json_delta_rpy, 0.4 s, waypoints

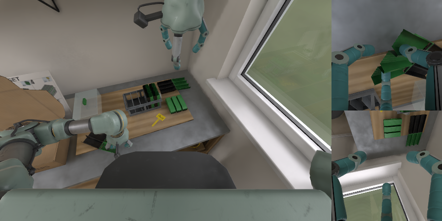R 445 -41 488, 28 -8 -96, 93 -24 29, 75, tips 0 -46 147, 39 22 147, -39 23 147. L 329 234 76, 5 20 -98, -66 74 12, 49, tips 0 32 147, 27 -15 146, -28 -18 146. Base. Head 0 54. Camera 99 2 678, 58 0 -81, 0 -100 0

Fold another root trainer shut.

{"right": {"position": {"x": 0.0, "y": -0.3, "z": -0.1}, "thumb": {"thumb_x": 0.0, "thumb_y": -0.4, "thumb_z": 0.3}, "index": {"index_x": 0.1, "index_y": -0.2, "index_z": 0.0}, "middle": {"middle_x": -0.2, "middle_y": -0.1, "middle_z": 0.0}}, "left": {"position": {"x": 80.0, "y": -32.9, "z": 11.0}, "rotation": {"roll": 17.7, "pitch": -6.5, "yaw": 23.4}, "grip": 0.33, "thumb": {"thumb_x": 0.0, "thumb_y": -1.2, "thumb_z": -0.2}, "index": {"index_x": 0.5, "index_y": -0.2, "index_z": 0.4}, "middle": {"middle_x": 1.2, "middle_y": 1.2, "middle_z": -0.5}}, "base": {"forward": 0.1, "left": -0.1, "turn_left": 0.0}, "head": {"pan": 0.0, "tilt": -0.1}}
